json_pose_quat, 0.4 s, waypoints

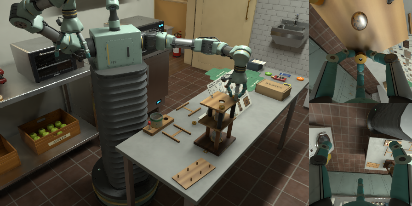R 363 -267 607, 0 0 -100, 0 100 0, 142, tips 0 -82 147, 71 41 147, -71 41 147. L 552 512 304, 0 0 -100, -92 -40 0, 32, tips 0 24 146, 21 -12 147, -21 -12 146. Base. Camera 1543 -372 1001, -80 33 -51, 38 92 -1
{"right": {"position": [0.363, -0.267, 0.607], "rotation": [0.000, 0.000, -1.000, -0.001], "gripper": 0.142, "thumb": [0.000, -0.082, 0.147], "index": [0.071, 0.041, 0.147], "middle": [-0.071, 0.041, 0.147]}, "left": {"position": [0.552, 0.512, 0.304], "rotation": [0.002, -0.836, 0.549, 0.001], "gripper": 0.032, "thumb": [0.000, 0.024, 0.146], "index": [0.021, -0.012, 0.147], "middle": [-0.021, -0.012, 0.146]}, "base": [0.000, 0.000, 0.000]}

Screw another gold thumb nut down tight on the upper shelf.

{"left": {"position": [0.552, 0.513, 0.304], "rotation": [0.002, -0.773, 0.635, 0.000], "gripper": 0.011, "thumb": [0.000, 0.019, 0.146], "index": [0.014, -0.008, 0.145], "middle": [-0.014, -0.009, 0.146]}}
